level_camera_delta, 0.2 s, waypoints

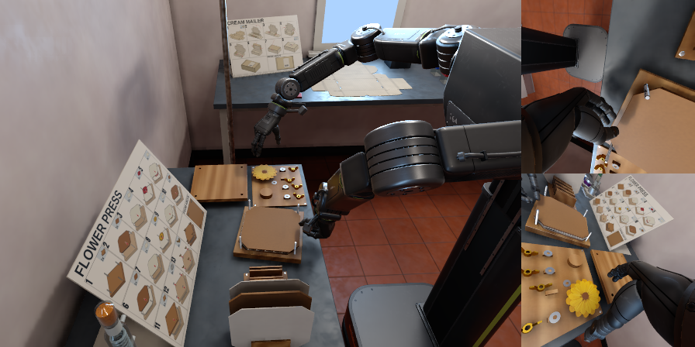R 21 629 957, 0 100 0, -74 0 -67, 81, tips 12 -11 103, 20 89 104, 5 90 105, -8 34 55, -18 33 50. L 119 689 652, -57 57 59, -65 -75 10, 10, tips 12 -28 104, 20 -50 105, 4 -51 105, -8 -34 50, -18 -33 46. Base. Camera 736, 0 61 79, 100 0 0

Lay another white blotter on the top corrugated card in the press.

R500500500t500500500m500500500r500500499l500500500 L489501502500499499501t500500500i500499500m501499500r500500501l500500500 B500500500
